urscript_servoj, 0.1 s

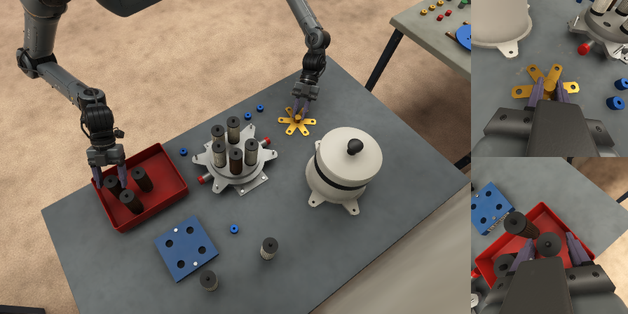R joints -31 25 1 128 25 -70 29, 366 -420 118, 49 -37 -79, -61 -79 0, 64. L joints 16 48 -37 77 -39 14 26, 515 267 30, 44 -69 -57, -84 -54 0, 25. Torso joints 484. Base. Camera 913 -360 994, -38 30 -88, 63 78 -1
servoj([-0.5325, 0.4389, 0.0153, 2.2419, 0.4430, -1.2287, 0.5103]) # right
rq_move(81) # right
servoj([0.2811, 0.8438, -0.6436, 1.3466, -0.6789, 0.2438, 0.4529]) # left
rq_move(188) # left
set_torso([0.484])
set_base([0.000, 0.000, 0.0000])

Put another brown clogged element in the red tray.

servoj([-0.5355, 0.4435, 0.0215, 2.2613, 0.4454, -1.2459, 0.5068]) # right
servoj([0.2832, 0.8412, -0.6456, 1.3439, -0.6800, 0.2418, 0.4525]) # left
rq_move(255) # left
set_base([0.000, 0.000, 0.0002])
